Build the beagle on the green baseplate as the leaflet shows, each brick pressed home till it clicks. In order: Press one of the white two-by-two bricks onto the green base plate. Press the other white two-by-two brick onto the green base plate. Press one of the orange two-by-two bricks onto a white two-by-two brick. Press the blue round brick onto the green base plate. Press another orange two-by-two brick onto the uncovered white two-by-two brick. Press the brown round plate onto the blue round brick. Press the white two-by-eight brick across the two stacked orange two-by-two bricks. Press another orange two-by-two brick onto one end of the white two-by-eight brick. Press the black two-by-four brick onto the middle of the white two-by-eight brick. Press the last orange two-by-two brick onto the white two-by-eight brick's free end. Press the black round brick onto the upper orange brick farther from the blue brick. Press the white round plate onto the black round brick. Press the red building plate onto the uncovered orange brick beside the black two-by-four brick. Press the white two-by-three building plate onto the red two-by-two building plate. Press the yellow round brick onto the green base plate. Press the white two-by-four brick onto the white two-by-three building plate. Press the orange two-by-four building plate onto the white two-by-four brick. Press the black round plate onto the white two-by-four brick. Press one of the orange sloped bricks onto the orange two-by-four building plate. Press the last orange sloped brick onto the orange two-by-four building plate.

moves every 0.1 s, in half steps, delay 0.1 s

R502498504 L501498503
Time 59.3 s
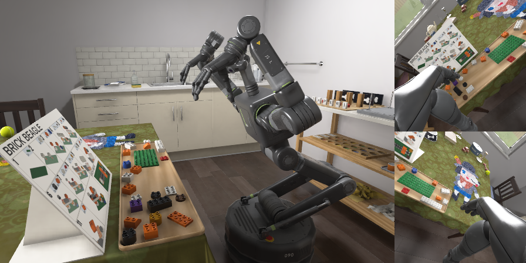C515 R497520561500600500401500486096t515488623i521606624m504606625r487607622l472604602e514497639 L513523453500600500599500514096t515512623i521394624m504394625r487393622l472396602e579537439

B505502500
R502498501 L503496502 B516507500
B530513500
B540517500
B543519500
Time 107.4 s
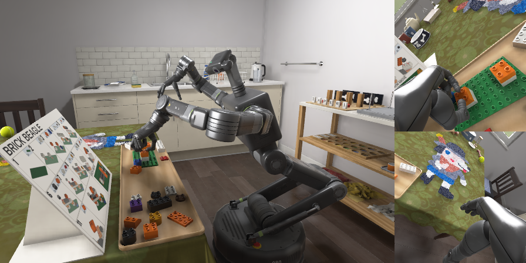C515 R460547609500600500401500486096t515488623i521606624m504606625r487607622l472604602e504533681 L443587493500600501597500526008t518470606i518438607m507455563r490457556l478458551e519544439

hold
L503504499
hold
hold
L503500499t500493497i501508497e498494503
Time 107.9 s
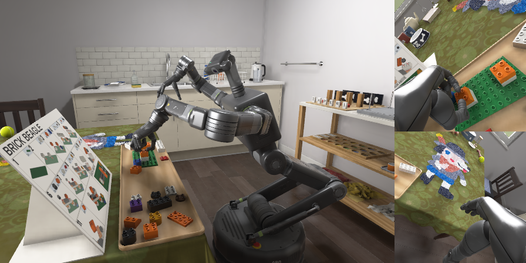C515 R459547609500600500401500486096t515488623i521606624m504606625r487607622l472604602e504533681 L443587493501600501597499526008t518470607i518438608m507455563r490457556l478458551e519544439

L503498499t500498499i500503499e499494502
L503496499t500501500i500499500e499496502
L503494499t500502500e499496502
L506480494500496500500t500503500i500498500
L513464484500490500500t500503500i500497500
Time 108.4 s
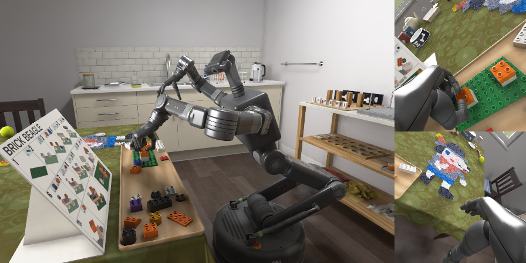C515 R459546609500600500401500486096t515488623i521606624m504606625r487607622l472604602e504533681 L443586493501600500597499526010t518471607i518438608m507455563r490457556l478458551e519543439

L522464466500480500500t499505500i499493500m500501503r500502502l500501502
L530474450500470500500t499506500i499492499m500500506r500501504l500501503
L535482442500466500500i499494500m500500506r500502507l501502506
L536488440500464500500m499500506l501501503
L536492440500464500500m499501505r500500504
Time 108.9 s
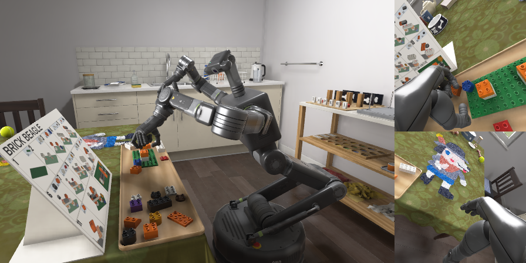C515 R460546609500600500401500486096t515488623i521606624m504606625r487607622l472604602e504533681 L450579482501600501588499547021t517478607i517429608m507455569r490459561l478460555e525541436

L536494440498464499500m500501504r500500502l500500502e531496485
L536496440498464499500r500500502
L535498442500464500500
L535500442500464500500m500500501r500500502l500500502
L535498442498464499500r500501501
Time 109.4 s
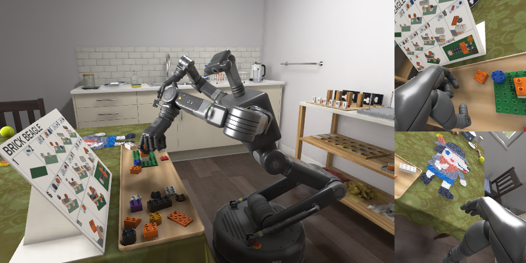C515 R460546609500600500401500486096t515488623i521606624m504606625r487607622l472604602e504533681 L459578466500600501568499574021t517479607i517429608m507457574r490459565l478460558e534542431

L535498442498464499500r500501501
L535500442498464499500l501501501
L537502443500466500500
L535502442499466502500
L535504442497464501500
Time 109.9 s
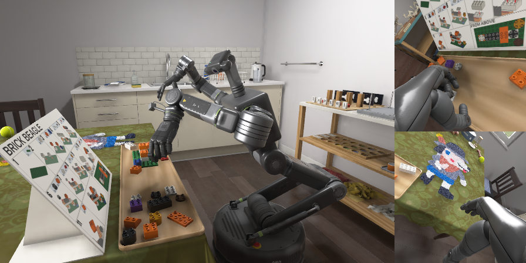C515 R459546609500600500401500486096t515488623i521606624m504606625r487607622l472604602e504533681 L469579450500600501540499592021t517479607i517429608m506457574r490460566l479461560e542545428

L535506442498464499500e522502492
L537506443499464497500
L535506442500464500500
L535510442500464500500
Re500500500 L536514440498464499500e527502496
